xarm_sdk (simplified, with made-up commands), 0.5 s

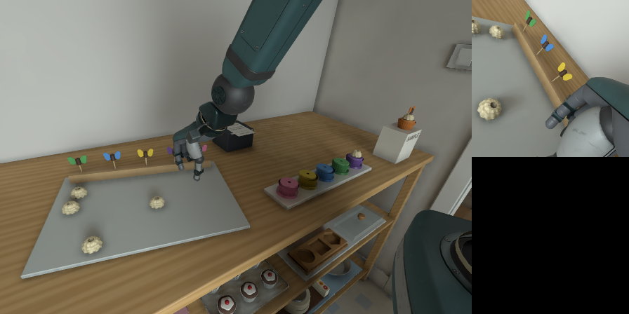R 564 -133 911, 0 -1 -100, 96 -28 0, 27, tips 15 18 125, 15 76 126, 7 43 74. Base. Camera 268 265 1213, 36 -81 -47, -90 -44 7
arm.set_servo_cartesian([563.5, -133.2, 910.8, 179.9, 0.3, 73.9])
arm.set_gripper_position(236)
arm.move_thumb(14.9, 18.0, 124.6)
arm.move_index(15.1, 75.8, 125.5)
arm.move_middle(6.6, 43.5, 74.2)
base.move(0.0, 0.0, 0.0)

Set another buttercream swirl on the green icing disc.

arm.set_servo_cartesian([614.2, -73.0, 879.6, 179.9, -0.1, 80.8])
arm.set_gripper_position(235)
arm.move_thumb(14.9, 17.7, 124.6)
arm.move_index(15.2, 76.1, 125.6)
arm.move_middle(6.6, 43.5, 73.8)
base.move(0.1, 0.0, 0.0)
